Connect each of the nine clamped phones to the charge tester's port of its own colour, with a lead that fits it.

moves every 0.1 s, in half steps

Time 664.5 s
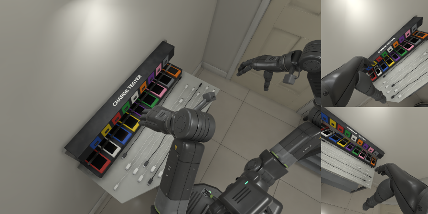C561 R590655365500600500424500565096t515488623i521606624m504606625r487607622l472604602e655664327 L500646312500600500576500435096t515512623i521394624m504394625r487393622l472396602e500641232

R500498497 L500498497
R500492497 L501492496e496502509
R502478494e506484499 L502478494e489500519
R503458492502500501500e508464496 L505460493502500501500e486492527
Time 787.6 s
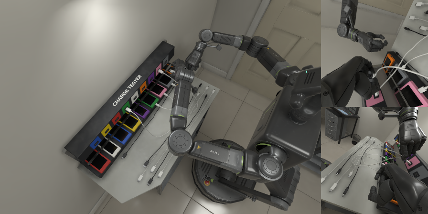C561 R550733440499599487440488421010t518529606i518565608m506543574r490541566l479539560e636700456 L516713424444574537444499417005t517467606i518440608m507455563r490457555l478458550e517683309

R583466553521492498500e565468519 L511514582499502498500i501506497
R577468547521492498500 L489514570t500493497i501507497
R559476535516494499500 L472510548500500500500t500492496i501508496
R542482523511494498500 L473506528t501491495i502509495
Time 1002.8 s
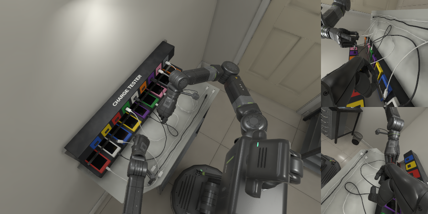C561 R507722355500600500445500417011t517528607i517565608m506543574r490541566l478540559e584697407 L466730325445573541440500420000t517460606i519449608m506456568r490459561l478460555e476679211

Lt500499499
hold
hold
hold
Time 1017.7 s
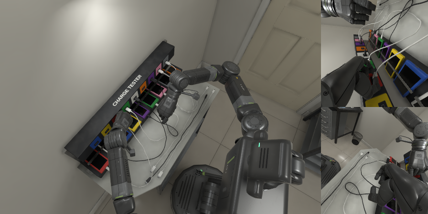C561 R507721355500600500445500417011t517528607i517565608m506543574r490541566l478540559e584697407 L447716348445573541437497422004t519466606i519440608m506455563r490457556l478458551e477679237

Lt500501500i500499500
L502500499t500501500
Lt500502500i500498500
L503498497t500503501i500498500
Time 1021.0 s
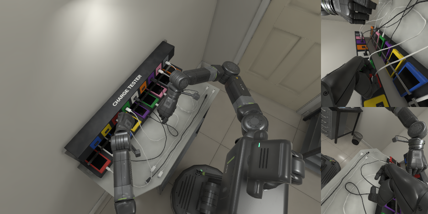C561 R508721355500600500445500417011t517528607i517565608m506543574r490541566l478540559e584697407 L448716347442571540444500417000t519463605i520446607m506456566r491460559l479460554e477676234

Lm500499498
Lt499496499i500504499m500499498l500499499
Lt500495498i501505498r499499499l500499499
Lt500494498i501506498
L491498499t499497499i500503499m500500501r500499500l501500500
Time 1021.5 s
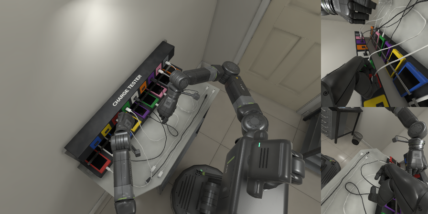C561 R508721355500600500445500417011t517528607i517565608m506543574r490541566l478540559e584697407 L448716347442571540444500417000t519463605i519445606m506455563r490459557l478458552e477676234

L501498496500500500500t499503502i499496501m500501506r500500502l500501501
L504498494t499507502i499491501m500501509r500501506l500501504
Lt499509503i499490501m500501506l500501504
L508484493t499509503i499492501l500501503
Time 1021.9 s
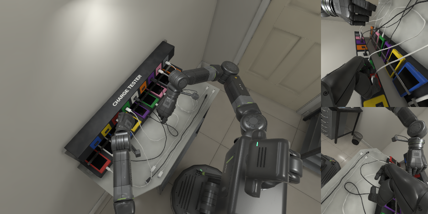C561 R507722355500600500445500417011t517528607i517565608m506543574r490541566l478540559e584697407 L448717347442571539444500417008t518469607i518437608m506457571r490460563l478460556e476675233

L513466489t499506500i499497500m500500503r500500502l500500502e503474490
L536464470t500501499r500500502l500500502e503462467
L558480449r500500502e503456448
L576496434r500500502e506454434
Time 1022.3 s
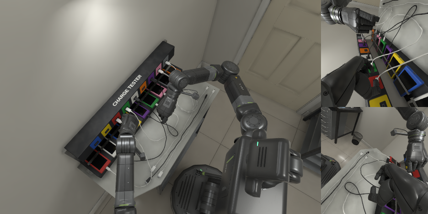C561 R507721355500600500445500417011t517528607i517565608m506543574r490541566l478540559e584697407 L456712341441571540444500417011t518472607i517435608m507457574r490460565l478460558e477669228

L578502434l500500501e507462438
L567504444e507474449
L549504459
L528500477l501501501
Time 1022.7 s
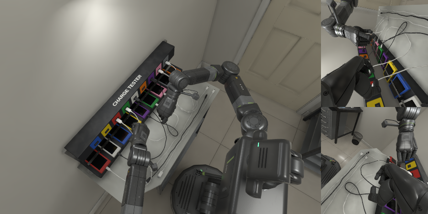C561 R507722355500600500445500417011t517528607i517565608m506543574r490541566l478540559e584697407 L467713331442571540444500417011t518472607i517435608m507457574r490460566l478460559e478664217

hold
hold
L501498497
hold
B499498499
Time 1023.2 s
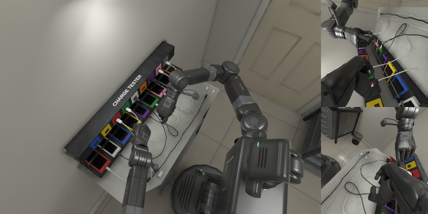C561 R507722355500600500445500417011t517528607i517565608m506543574r490541566l478540559e584697407 L468713331442571539444500417011t518472607i517435608m507457574r490460566l479461559e478663216

B496492495
B491481489
B485468481
B480458475
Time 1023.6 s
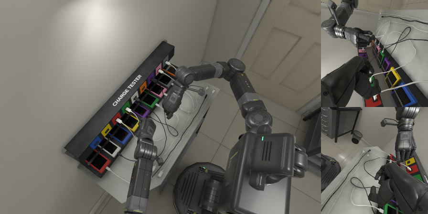C561 R517721364501600501441501419011t517528607i517565608m506543574r490541566l478540559e594697412 L476713341444571542441501420011t518472607i517435608m507457574r490460566l479461559e482663225

B476449470
B473444468
B471441465
B471442465
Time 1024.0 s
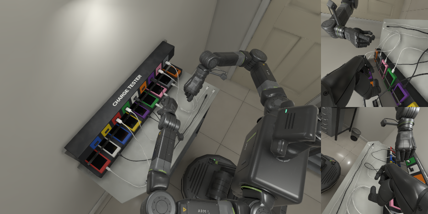C561 R545722389500600500434500425011t517528607i517565608m506543574r490541566l478540559e624697428 L503713370447571547433500426011t518472607i517435608m507457574r490460566l479461559e496663251

B472442465
B474447468
B478454472
B482462478
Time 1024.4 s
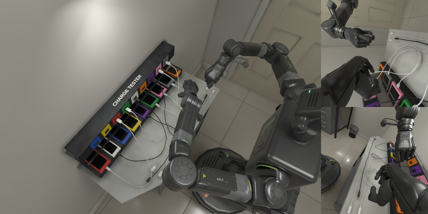C561 R573722408500600500428500431011t517528607i517565608m506543574r490541566l478540559e656697440 L530713393452571551427499432011t518472607i517435608m507457574r490460566l479461559e512663276

B488473484
B493484491
hold
hold
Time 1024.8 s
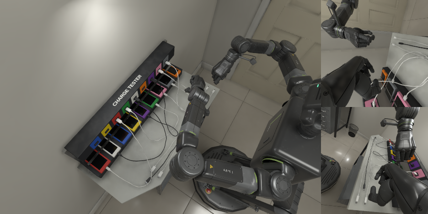C561 R580721412500600500426500433011t517528607i517565608m506543574r490541566l478540559e667697444 L536713398453571552426500433011t518472607i517435608m507457574r490460566l479461559e519664283

hold
hold
hold
hold
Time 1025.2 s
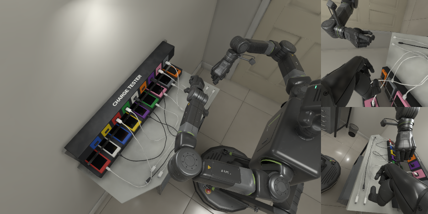C561 R580722412500600500426500433011t517528607i517565608m506543574r490541566l478540559e667697444 L536713398453571552426500433011t518472607i517435608m507457574r490460566l479461559e518663284

hold
hold
hold
hold
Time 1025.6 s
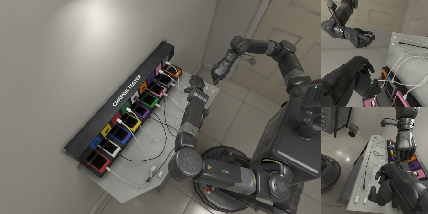C561 R580722412500600500426500433011t517528607i517565608m506543574r490541566l478540559e667697444 L536713398453571552426500433011t518472607i517435608m507457574r490460566l479461559e519663284

hold
R500502500500504500500t500502500i500498500 L496500486500494500500
R500506500500510500500t500502499i500497499 L488502472500486500500
R497512502500516500500t501511495i502489495m500500498r500500498l501500499 L478506450500476500500
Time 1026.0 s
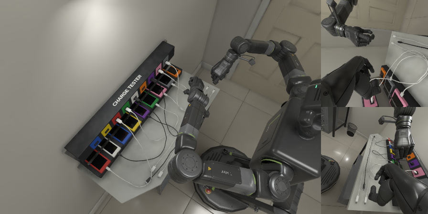C561 R580723412500600500424500436008t517530606i518563607m506543574r490541566l478540559e668697444 L534713395450571549429500429011t518472607i517435608m507457574r490460566l479461559e518664282

R497514502500520500500t500503500i500498500m500500501r500500501l500499500 L472506437500468500500
R496518505500524500500t501507497i501493497m500500499r500500499l500500499 L468508427500462500500
R496522508500528500500t500496503i499504503m500500501r500500501l500500501 L466510424501460502500
R495524511501530502500t500497502 L465512422501458502500
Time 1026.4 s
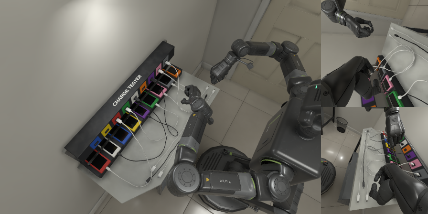C561 R579727414501600499414500449001t518535605i518559606m507543573r490540565l478539559e671698443 L528715381440571536448500414011t518472607i517435608m507457574r490460566l479461559e516667273

R494524509501530502500 L462512422500458500500
R496524508503530501500 L463510423500458500500e499512455
R494524509502530499500 L463510423500458500500e501506458
R494524509500532500500 L465510422500458500500
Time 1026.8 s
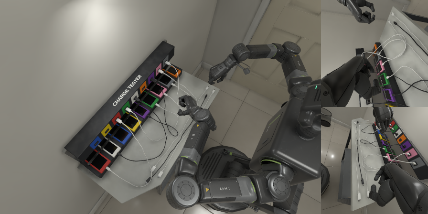C561 R577732416500600500406500467005t518532607i518562608m507543574r490541566l479539560e673698443 L521718366432571519473500404011t518472607i517435608m507457574r490460566l479461559e516670263

R494524509500532500500 L462510422500458500500
R496524508500532500500 L462512422498458501500
R496524508500530500500 L463512423498458501500
R495524511500530500500 L463512423500458500500
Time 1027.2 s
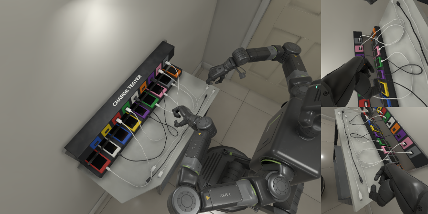C561 R576736418501600499401500484005t518532607i518562608m507543574r490541566l479539560e674699442 L514720353429571502497500400011t518472607i517435608m507457574r490460566l479461559e517673256

R495524511501530502500 L462512425500458500500e506506469
R494524509501530502500 L461512423500458500500e507504467
R494524509501530502500 L461512423498458501500e507502471
R494524509502532499500 L461512423498458501500
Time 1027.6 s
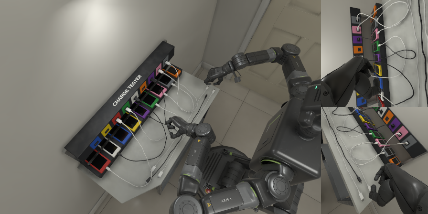C561 R575741420500600500400500506005t518532607i518562608m507543574r490541566l479539560e674701442 L506723336432571481527500404011t518472607i517435608m507457574r490460566l479461559e518674249

R494524509502532499500 L459512424498458501500
R494526509500532500500 L459518424500458500500
R495526511500530500500 L459524424500458500500
R495524511500530500500 L459534424500460500500
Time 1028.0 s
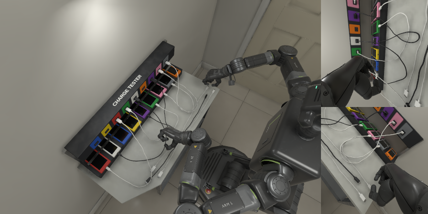C561 R574746422500600500404500527005t518532607i518562608m507543574r490541566l479539560e673704442 L498727321440571463552500415011t518472607i517435608m507457574r490460566l479461559e519677244

R495524511502530499500 L461546423500460500500e508520473
R495522511501530502500 L459562424500460500500e507524478
R494522509501528502500 L462574429500460500500e504530488
R496522508500526500500 L465580437498464501500e501532490
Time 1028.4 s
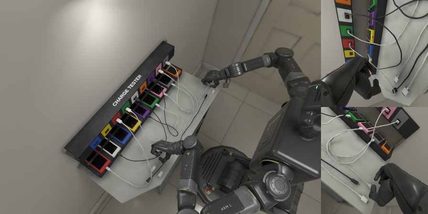C561 R573751424499600500411500545005t518532607i518562608m507543574r490541566l479539560e670707441 L491739307452571449573500431011t518472607i517435608m507457574r490460566l479461559e521682239

R496518508502522499500 L472578447498472501500e501532497
R499512506502516499500 L479564461500480500500e500522500
R499508503500512500500 L487546473500486500500e500518500
R501504502 L496522486
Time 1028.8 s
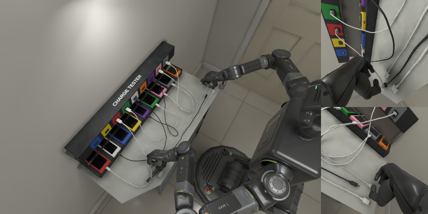C561 R572754425500600500416500554005t518532607i518562608m507543574r490541566l479539560e667710441 L487751299459571443581500441011t518472607i517435608m507457574r490460566l479461559e521687239

hold
hold
L501498502500500500500
L500498500
hold
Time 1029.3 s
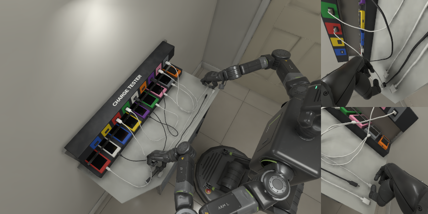C561 R572754425500600500416500554005t518532607i518562608m507543574r490541566l479539560e667710441 L487751299459571443581500442011t518472607i517435608m507457574r490460566l479461559e521687239

L502498499
L503498501
R503498501
hold
hold
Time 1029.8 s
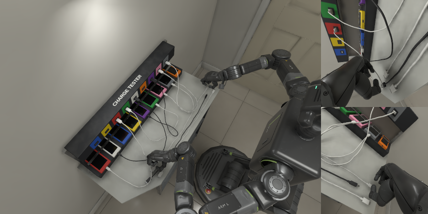C561 R572754426500600500416500554005t518532607i518562608m507543574r490541566l479539560e667710441 L488751299459571443581500442011t518472607i517435608m507457574r490460566l479461559e521687239

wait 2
Le504518495
L501498502e507536488
Le510548486
Le512550485
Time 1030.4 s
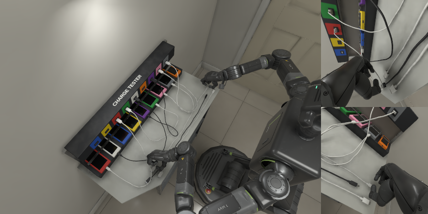C561 R572754426500600500416500554005t518532607i518562608m507543574r490541566l479539560e668710441 L488751299459571443581500442011t518472607i517435608m507457574r490460566l479461559e522693237

R500498500 Le513548487
Le512544489
Le514546488
Le516548492
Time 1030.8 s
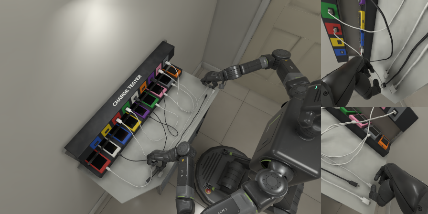C561 R572754426500600500416500554005t518532607i518562608m507543574r490541566l479539560e668710441 L488751299459571443581500442011t518472607i517435608m507457574r490460566l479461559e524701235

Le517550493
Le517548496
Le517548496
Le519548497
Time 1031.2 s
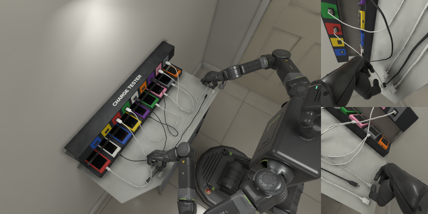C561 R572754426500600500416500554005t518532607i518562608m507543574r490541566l479539560e667710441 L488751299459571443581500442011t518472607i517435608m507457574r490460566l479461559e527711234

hold
L502498499
Le503508501
hold
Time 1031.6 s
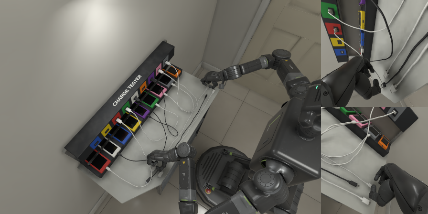C561 R572754426500600500416500554005t518532607i518562608m507543574r490541566l479539560e668710441 L488751299459571443581500442011t518472607i517435608m507457574r490460566l479461559e529715234

hold
hold
R499508496500502500500 L500512500
R497518492500504500500 L498526501500498500500
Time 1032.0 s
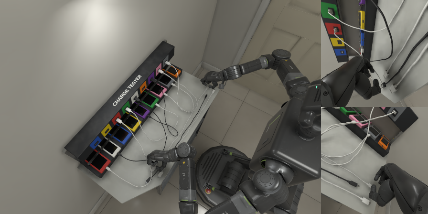C561 R572754426500600500416500554005t518532607i518562608m507543574r490541566l479539560e667710441 L488751299459571443581500442011t518472607i517435608m507457574r490460566l479461559e529716234

R494530492502504499500 L498538501500496500500
R493530493502504499500 L498538501
R497528495e494508499 L500534500
R499520496 L500524500
